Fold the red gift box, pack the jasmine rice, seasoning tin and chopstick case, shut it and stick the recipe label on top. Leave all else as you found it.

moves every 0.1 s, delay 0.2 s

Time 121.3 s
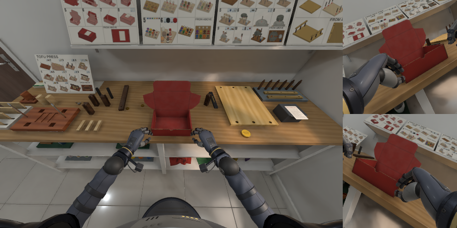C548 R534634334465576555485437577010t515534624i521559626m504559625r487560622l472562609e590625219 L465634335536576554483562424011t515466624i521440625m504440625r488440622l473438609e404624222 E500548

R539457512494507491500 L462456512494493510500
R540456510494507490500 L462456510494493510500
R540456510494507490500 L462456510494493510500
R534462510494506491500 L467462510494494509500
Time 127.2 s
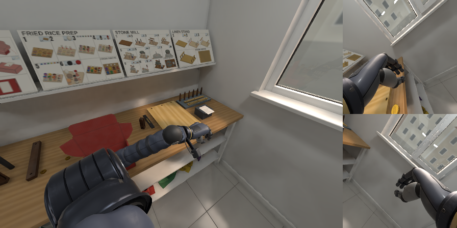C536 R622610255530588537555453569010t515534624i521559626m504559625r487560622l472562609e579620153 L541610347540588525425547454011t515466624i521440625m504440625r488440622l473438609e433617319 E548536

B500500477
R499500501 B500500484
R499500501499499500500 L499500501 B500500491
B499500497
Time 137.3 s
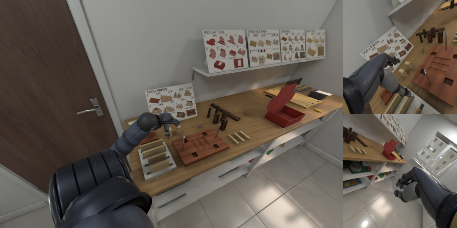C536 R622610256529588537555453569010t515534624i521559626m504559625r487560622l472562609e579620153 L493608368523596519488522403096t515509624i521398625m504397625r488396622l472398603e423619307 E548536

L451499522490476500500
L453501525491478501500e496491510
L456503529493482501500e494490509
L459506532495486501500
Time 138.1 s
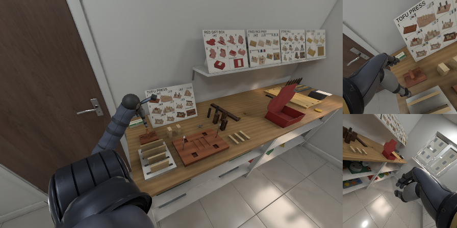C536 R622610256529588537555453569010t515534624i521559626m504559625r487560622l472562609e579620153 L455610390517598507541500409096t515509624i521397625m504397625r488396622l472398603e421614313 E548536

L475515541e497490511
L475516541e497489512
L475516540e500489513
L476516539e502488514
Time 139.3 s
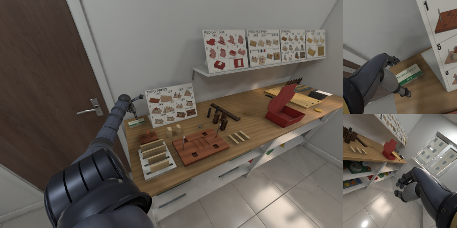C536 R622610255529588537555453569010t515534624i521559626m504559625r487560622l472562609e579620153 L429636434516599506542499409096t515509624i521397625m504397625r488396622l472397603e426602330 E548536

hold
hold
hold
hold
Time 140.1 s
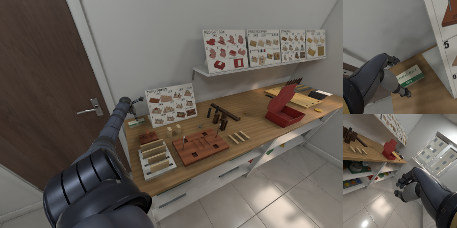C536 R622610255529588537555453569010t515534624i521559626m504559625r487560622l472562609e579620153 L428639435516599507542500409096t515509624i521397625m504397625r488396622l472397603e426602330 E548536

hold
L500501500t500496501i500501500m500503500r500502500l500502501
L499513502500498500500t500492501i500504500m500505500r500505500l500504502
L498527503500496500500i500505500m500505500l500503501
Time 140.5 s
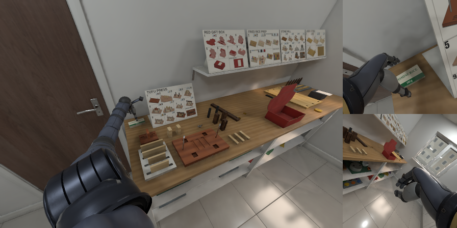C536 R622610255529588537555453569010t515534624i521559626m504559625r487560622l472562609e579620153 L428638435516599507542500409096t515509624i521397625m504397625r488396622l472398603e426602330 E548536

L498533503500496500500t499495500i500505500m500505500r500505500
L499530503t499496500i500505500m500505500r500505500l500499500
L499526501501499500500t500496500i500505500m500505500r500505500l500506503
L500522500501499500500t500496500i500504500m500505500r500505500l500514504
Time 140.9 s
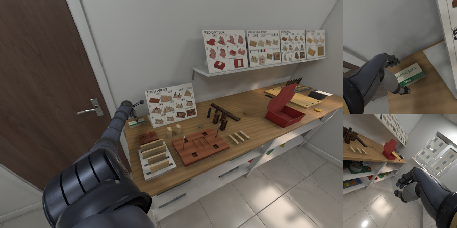C536 R622610255529588537555453569010t515534624i521559626m504559625r487560622l472562609e579620153 L427649436515599508546500411082t515501625i521404625m504404625r488403622l472401605e430605330 E548536

L500514499t500496500i500505500m500505500r500505500l500501501
L500506500t500496500i500505500m500505500r500505500l500501501
Lt500496500i500505500m500505500r500505500l500508501
Lt500496500i500505500m500505500r500505500l501505502
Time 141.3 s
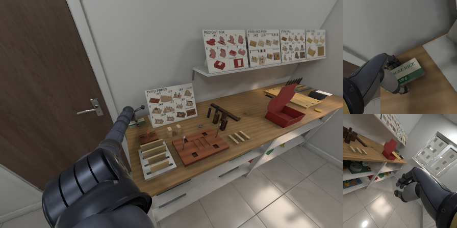C536 R622610255529588537555453569010t515534624i521559626m504559625r487560622l472562609e579620153 L427657437515598509547500412071t515496625i521410625m504410625r488409622l472407608e432606330 E548536

Lt500496500i500505500m500505500r499505500l500505500
Lt500496500i500505500m500505500r499505500l500503500
Lt500496500i500505500m500505500r500505500
Lt500496500i500505500m500505500r500505500l500504500
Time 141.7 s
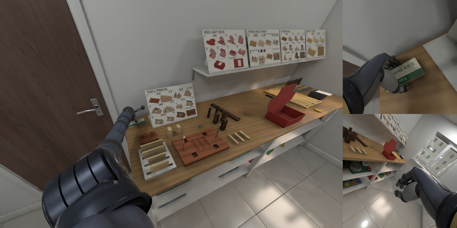C536 R622610255529588537555453569010t515534624i521559626m504559625r487560622l472562609e579620153 L427657437515598509547500412060t515491625i521417625m504416625r487416622l473415610e432606330 E548536

Lt500499500i500501500m500501500r500506500l500505500
Lt501487499i500505500m500502500r500504500
Lt501475497i500511499m500505499
Lt502470494i500514498m500507498r501503499
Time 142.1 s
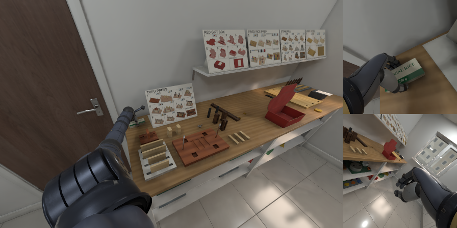C536 R622610255529588537555453569010t515534624i521559626m504559625r487560622l472562609e579620153 L427657437515598509547500412056t515490625i521420626m504420625r487421622l472421610e432606330 E548536

Lt501472494
Lt501470493i500517497m500509498
Lt500471494
L500498500
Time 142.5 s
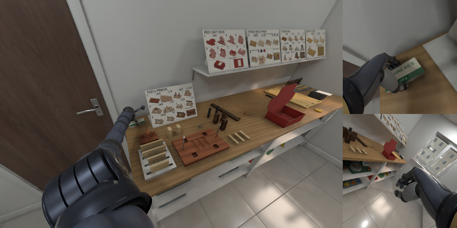C536 R622610255529588537555453569010t515534624i521559626m504559625r487560622l472562609e579620153 L427658437515598509547500412053t516487624i521420626m504420625r488420621l472421610e432606330 E548536

L500490500
L500480499
L502469495
L504462489
L504471491
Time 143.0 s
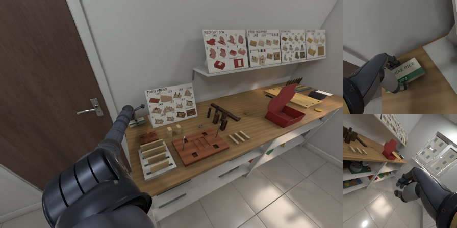C536 R622610255529588537555453569010t515534624i521559626m504559625r487560622l472562609e579620153 L427652436515598509547500412053t516487624i521420625m504420625r488420621l472421610e429606329 E548536

L502488496t499470493l501501500
hold
hold
L504480492
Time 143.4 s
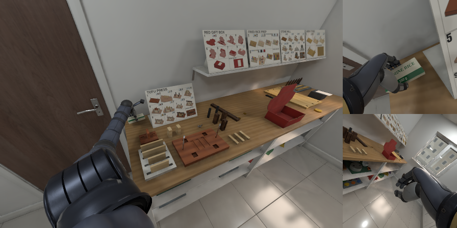C536 R622610256529588537555453569010t515534624i521559626m504559625r487560622l472562609e579620153 L428643434515598509547501412053t516487624i521420625m504420625r488420621l473421609e427606328 E548536

L508460482
L510453475e485498490
L513457471
L519464465
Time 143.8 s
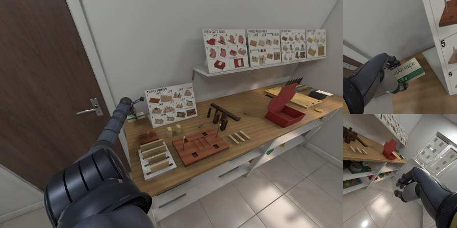C536 R622610255529588537555453569010t515534624i521559626m504559625r487560622l472562609e579620153 L431633429515598509547501412053t516487624i521420625m504420625r488420621l473421609e423606324 E548536

L525472458
L527476453
L528477451
L528478451e498508489
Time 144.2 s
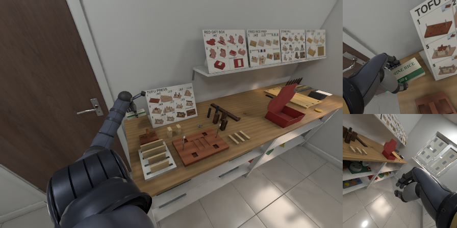C536 R622610255529588537555453569010t515534624i521559626m504559625r487560622l472562609e579620153 L439618413515598509547501412053t516487624i521420625m504420625r488420621l473421609e420610318 E548536

L529479452e498505492
L532481454499503500500
L536483456501507500500
L541486460504512500500
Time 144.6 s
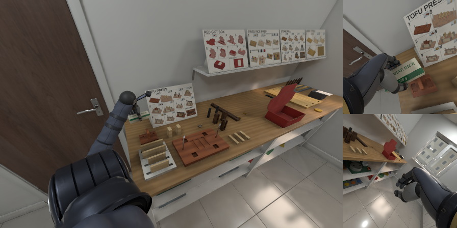C536 R622610256529588537555453569010t515534624i521559626m504559625r487560622l472562609e579619153 L451609392515598510547501412053t515487624i521420625m504420625r488420621l473421609e420613314 E548536

L546490464505517500500
L551494470507522500500e502504496
L554497475509525500500e501503496
L556500480510527500500e502503498
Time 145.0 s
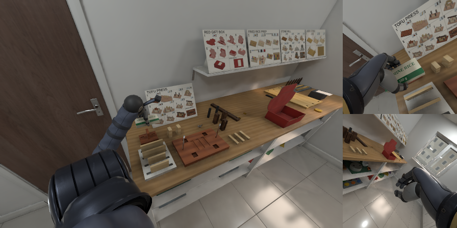C536 R622610256529588537555453569010t515534624i521559626m504559625r487560622l472562609e579619153 L469604376516598513528508404053t515487624i521420625m504420625r488420621l473421609e422615312 E548536

L557501484510528500500t499470494m501509499l499501500
L558501486511529500500
L559500485511529500500
L558500481511529500500
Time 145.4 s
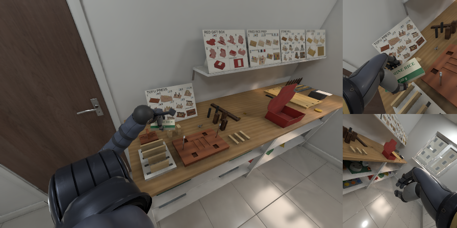C536 R622610255529588537555453569010t515534624i521559626m504559625r487560622l472562609e579620153 L493604368522596520489523403053t515488624i521421625m504420625r488420621l472421609e423616313 E548536

L556499477511528500500
L554498473511528499500
L553497471511529499500
L553498473511529500500
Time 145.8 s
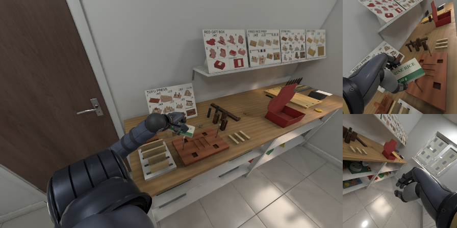C536 R622610255529588537555453569010t515534624i521559626m504559625r487560622l472562609e579620153 L518604360530592525451537421053t515488624i521421625m504420625r488420621l472420609e427615318 E548536

L551499479510526500500
L533500488506517499500
hold
L501499499
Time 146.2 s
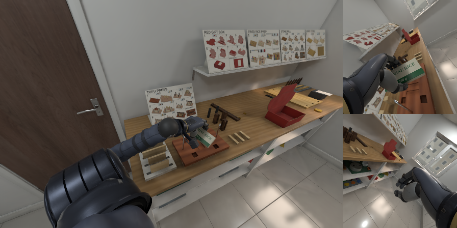C536 R622610255529588537555453569010t515534624i521559626m504559625r487560622l472562609e579620153 L539603350539589525426546451053t515488624i521421625m504420625r488420621l472421609e434613324 E548536

hold
E498500
E483504
E454511
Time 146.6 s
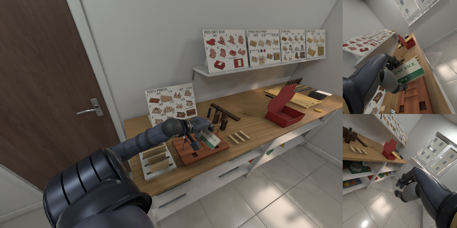C536 R622610256529588537555453569010t515534624i521559626m504559625r487560622l472562609e580620153 L541603349540588525425547453053t515488624i521421625m504420625r488420621l472421609e434613324 E548536

E419520
Lt501470494m500509498r500503500l501502500 E390528
E374532
E374532
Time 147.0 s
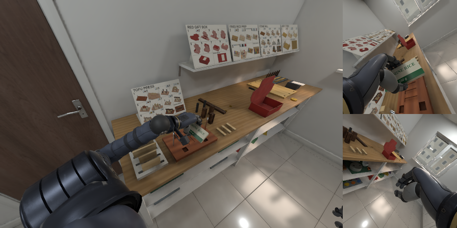C539 R614609282521588542539453579010t515534624i521559626m504559625r487560622l472562609e593618173 L514602356534588533437547438053t515488624i521421625m504420625r488420621l472421609e414612309 E536539

E391527
E422519
hold
hold
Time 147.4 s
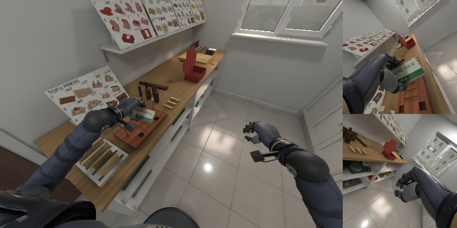C547 R572606333497588547495453588010t515534624i521559626m504559625r487560622l472562609e609616228 L449599348514588545476547415053t515488624i521421625m504421625r488420622l473421609e386609258 E506547

hold
hold
hold
hold
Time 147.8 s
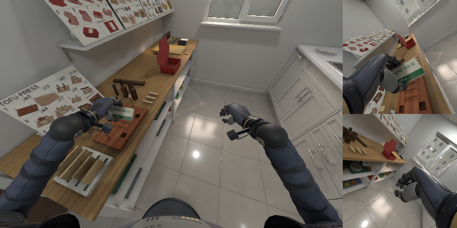C548 R561605340492588546486453587010t515534624i521559626m504559625r487560622l472562609e608615240 L437599343509588546484547413053t515488624i521421625m504421625r488420622l473421609e384609247 E500548

hold
B500500498
B500500490
B500500477
L502499500 B500500463
R502500499 Lt502469494l499502500 B500500451
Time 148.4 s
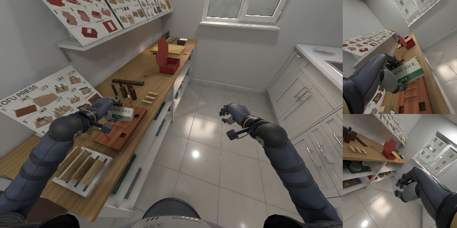C548 R561605340492588546486453587010t515534624i521559626m504559625r487560622l472562609e609615239 L437599343509588546484547413053t515488624i521421625m504421625r488420622l473421609e384609248 E500548

B500500441
B500500434
R501500499 B500500429
L501500500 B500500425
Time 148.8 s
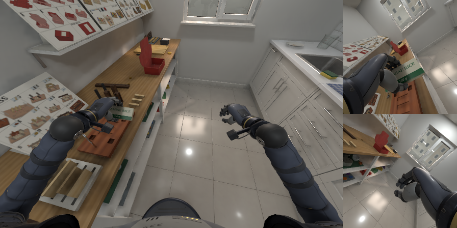C548 R561605340492588546486453587010t515534624i521559626m504559625r487560622l472562609e609615237 L437599343509588546484547413053t516488624i521421625m504421625r488421622l472421609e385609250 E500548

B500500424
B500500425
B500500428
Lt500469494r500503500l501502500 B500500434
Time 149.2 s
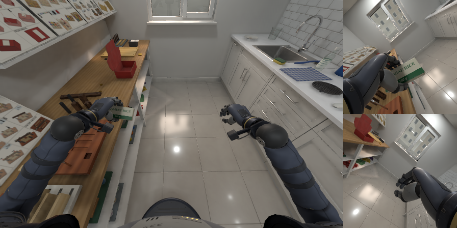C548 R562605340492588546486453587010t515534624i521559626m504559625r487560622l472562609e609615236 L437599343509588546484547413053t516488624i521421625m504421625r488421622l472421609e385609250 E500548

B500500442
L499499499 B500500452
R499499500 B500500464
L499499499 B500500476
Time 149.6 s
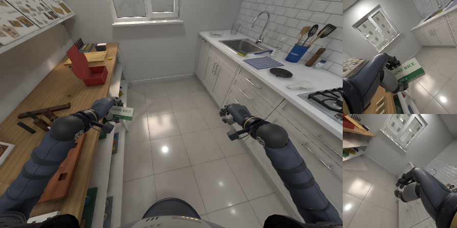C548 R562605340492588546486453587010t515534624i521559626m504559625r487560622l472562609e609615237 L437599343509588546484547413053t516488625i521421625m504421625r487421622l473422609e384609249 E500548

B500500489
R498500501 L498500499 B501500498
B505500502
B509500503
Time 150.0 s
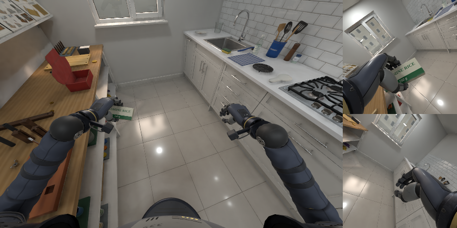C548 R561605340492588547486453587010t515534624i521559626m504559625r487560622l472562609e608615240 L437599343509588546484547413053t516488625i521421625m504421625r487421622l473422609e384609247 E500548

B512500503
B516500503
B521500504
B524500505
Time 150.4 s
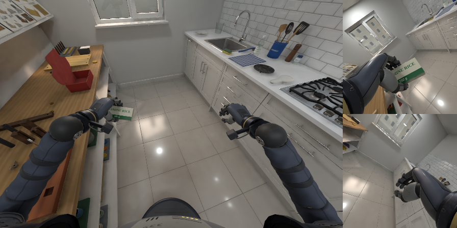C548 R561605340492588546486453587010t515534624i521559626m504559625r487560622l472562609e608615241 L437599343509588546484547413053t516488625i521421625m504421625r487421622l473422609e384609247 E500548

B527500506
B531500506
B535500506
B539500507
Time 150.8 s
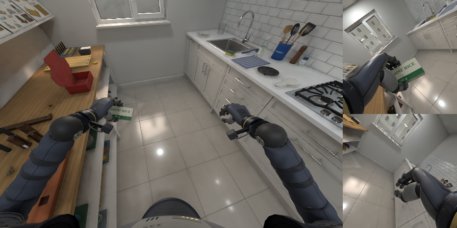C548 R561605341492588547486453587010t515534624i521559626m504559625r487560622l472562609e608615242 L437599343509588546484547413053t516488625i521421625m504421625r487421622l473422609e384609248 E500548

B542500508
Lt499469493r500504499l500502500 B545500509
B548500509
B551501510
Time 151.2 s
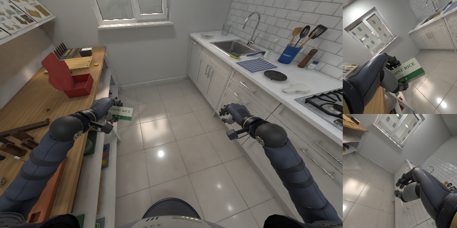C548 R561605340492588546486453587010t515534624i521559626m504559625r487560622l472562609e608615243 L437599343509588546484547413053t516488625i521421625m504421625r487421622l473422609e383609249 E500548

B554501510
B557501509
B559500509
B562501510
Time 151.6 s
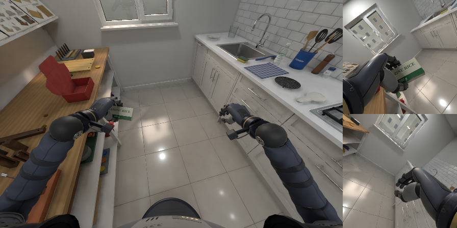C548 R561605341492588547486453587010t515534624i521559626m504559625r487560622l472562609e608615244 L437599343509588546484547413053t516488625i521421625m504421625r487421621l473422609e384609250 E500548

B564501512
R500500500 B566501512
B568501511
B570501512
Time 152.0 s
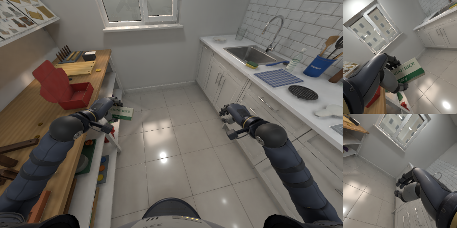C548 R561605340492588546486453587010t515534624i521559626m504559625r487560622l472562609e608615244 L437599343509588546484547413053t516488625i521421625m504421625r487421621l473422609e383609250 E500548

B571501512
B572501512
B573501513
B575501513
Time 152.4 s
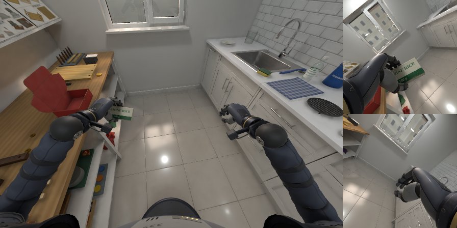C548 R561605340492588546486453587010t515534624i521559626m504559625r487560622l472562609e608615244 L437599343509588546484547413053t516488625i521421625m504421625r487421621l473422609e383609250 E500548

B576501513
B576501513
B576501513
L500499499 B576501513
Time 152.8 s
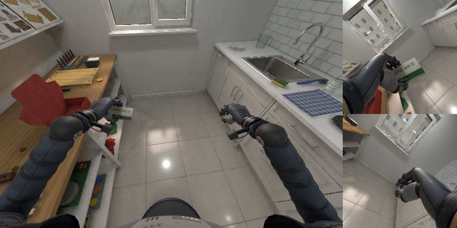C548 R561605340492588546486453587010t515534624i521559626m504559625r487560622l472562609e608615245 L437599343509588546484547413053t516488625i521421625m504421625r487421621l473422609e383609250 E500548

B576501514
Lt498470494m501509498r501503500 B576501514
B576501513
B576501513
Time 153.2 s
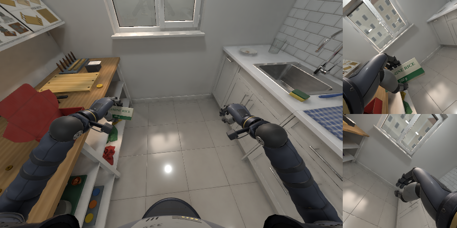C548 R561605340492588546486453587010t515534624i521559626m504559625r487560622l472562609e608615245 L437599343509588546484547413053t516488625i521421625m504421625r487421621l473422609e383609250 E500548

B575501513
B573501513
B571501512
B570501512
